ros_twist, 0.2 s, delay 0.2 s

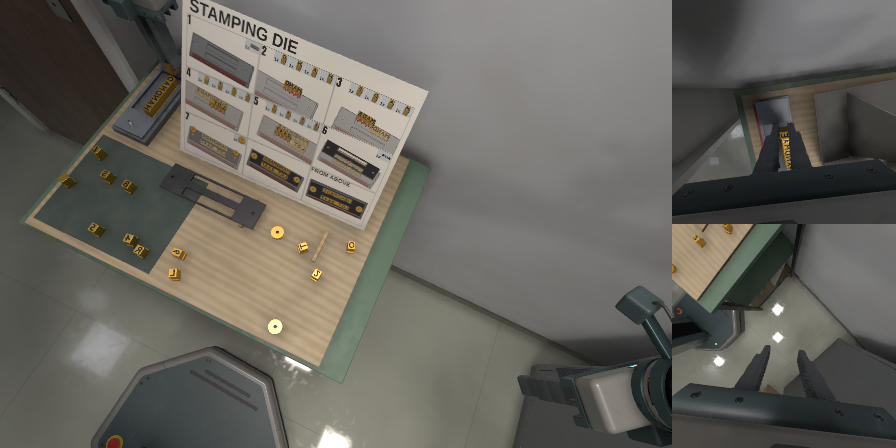R 511 -475 205, 0 1 -100, 61 -79 0, 50. L 763 362 91, 0 -12 -99, 5 -99 12, 15. Base. Camera 381 -155 717, 35 7 -94, 46 -88 10

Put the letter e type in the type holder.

right_twist: {linear: {x: 0.000, y: 0.000, z: 0.000}, angular: {x: 0.00, y: 0.00, z: 0.00}}
right_gripper: {position: 0.050}
left_twist: {linear: {x: 0.000, y: 0.000, z: 0.000}, angular: {x: 0.00, y: 0.00, z: 0.00}}
left_gripper: {position: 0.000}
cmd_vel: {linear: {x: 0.000, y: 0.000}, angular: {z: 0.00}}
